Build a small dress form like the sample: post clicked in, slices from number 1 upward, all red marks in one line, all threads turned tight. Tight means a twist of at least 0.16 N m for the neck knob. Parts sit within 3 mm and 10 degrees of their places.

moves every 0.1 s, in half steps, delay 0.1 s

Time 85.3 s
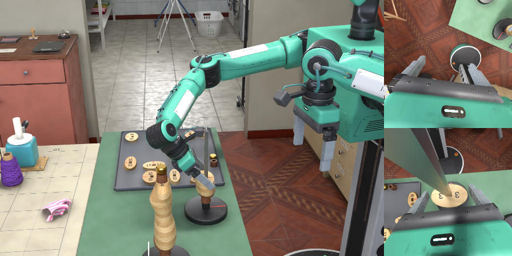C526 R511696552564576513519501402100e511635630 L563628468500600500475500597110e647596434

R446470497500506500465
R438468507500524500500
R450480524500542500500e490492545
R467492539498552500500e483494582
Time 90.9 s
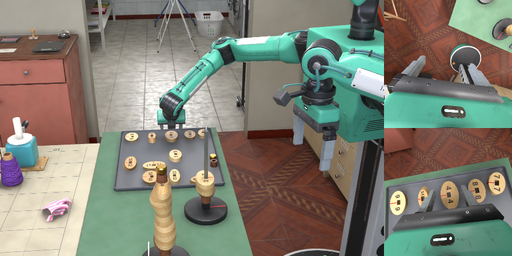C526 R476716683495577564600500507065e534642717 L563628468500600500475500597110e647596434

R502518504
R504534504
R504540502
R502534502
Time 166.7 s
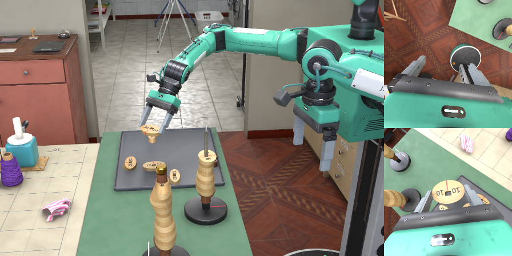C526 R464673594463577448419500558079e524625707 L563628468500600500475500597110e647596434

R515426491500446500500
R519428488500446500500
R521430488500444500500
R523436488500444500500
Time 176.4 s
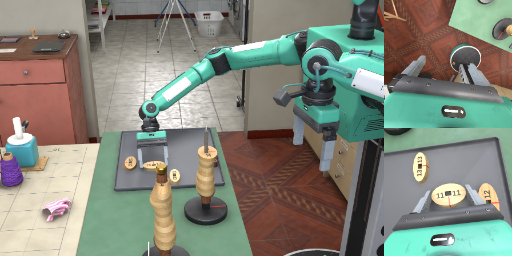C526 R463725618510577437401500484083e527649705 L563628468500600500475500597110e647596434

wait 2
R502468500
R504434496498502500500e497466514
R506406481500510500500
R513396465500520500500
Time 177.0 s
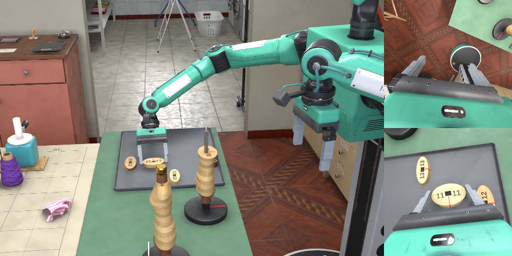C526 R463719617510577436401500484082e527646707 L563628468500600500475500597110e647596434

R517396442500532500500
R522406426500542500500e492444505
R523414416498546500500e485440493
R525416416498548500500
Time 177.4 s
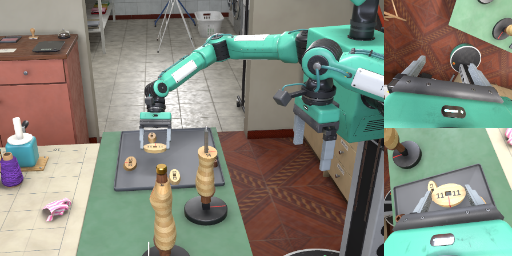C526 R466699606496577437400500506082e527635710 L563628469500600500475500597110e647596434

R527416417498548498500
R527414417500548498500
R527416419500550500500
R529418419500552500500
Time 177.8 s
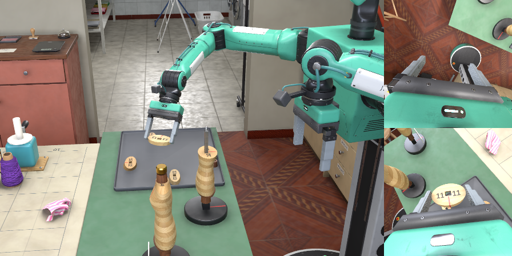C526 R471681589475577441408500539082e523622705 L563628468500600500475500597110e647596434

R533418421498552500500
R540420422498552500500
R546426428500552500500e463456395
R554428431500554500500e468448382
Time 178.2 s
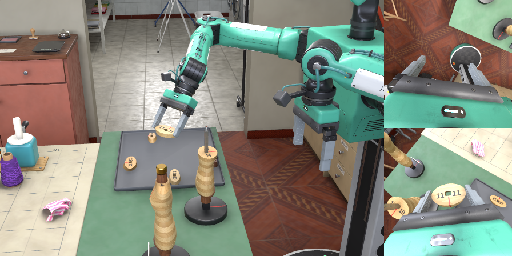C526 R477665572455577454428500570082e515614690 L563628468500600500475500597110e647596434

R563434435500554500500e475446376
R573442440500554498500e485448369
R582452451500552498500
R587462461500548500500
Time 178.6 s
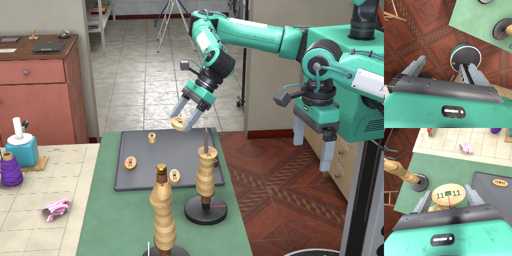C526 R490651558441577475460500592082e510602664 L563628468500600500475500597110e647596434

R578474475500538500500
R561486485500528500500
R534494495498516500500
hold
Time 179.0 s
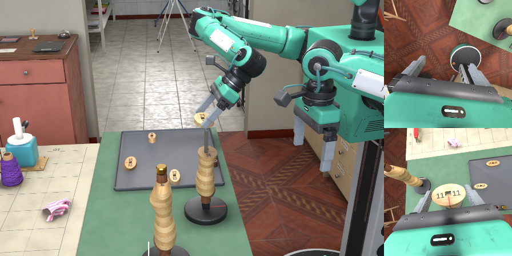C526 R506646551437577492487499599082e511597644 L563628468500600500475500597110e647596434

hold
R500498504
hold
hold
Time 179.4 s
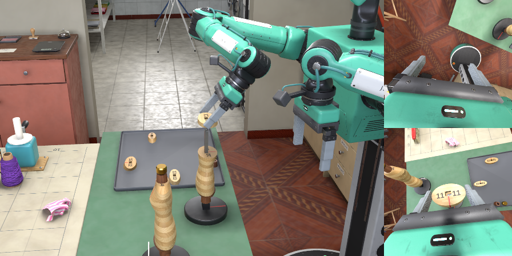C526 R507646551436577493490500599082e511597643 L563628468500600500475500597110e647596434

R502516504
R502532504
R502534504
R502522502e499506494
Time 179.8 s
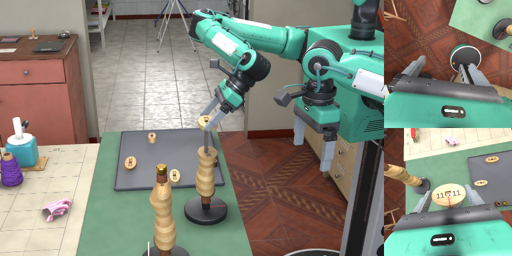C526 R507649551436577493490500599082e510599642 L563628468500600500475500597110e647596434

R502516504e501500494
R502512504e500506496
R504508504500500500500
hold
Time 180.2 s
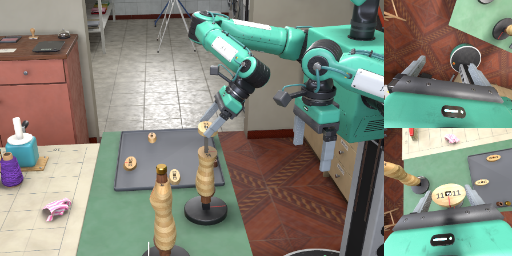C526 R507653551436577493490500599082e510600642 L563628468500600500475500597110e647596434

R502498502
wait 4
R502496504
hold
hold
R502498504
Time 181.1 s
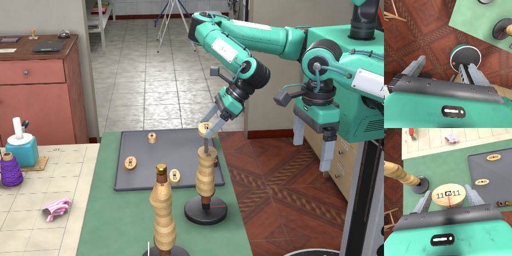C526 R507654551436577494490500599082e510600642 L563628468500600500475500597110e647596434

hold
R502514504
R502540504
R502560502
R502564502
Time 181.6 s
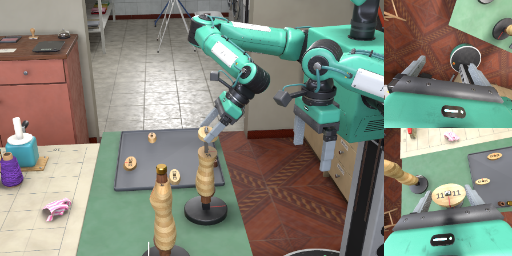C526 R507659552436577494490500599082e510602642 L563628468500600500475500597110e647596434

R502554502
R502540504e498520496
R502522504
R502508502
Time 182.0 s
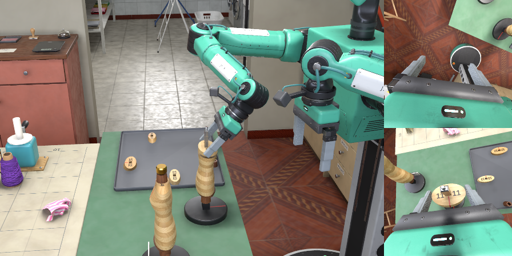C526 R507670552436577494490500599082e509609640 L563628468500600500475500597110e647596434

hold
hold
R502498504
R502498504500500500511
hold
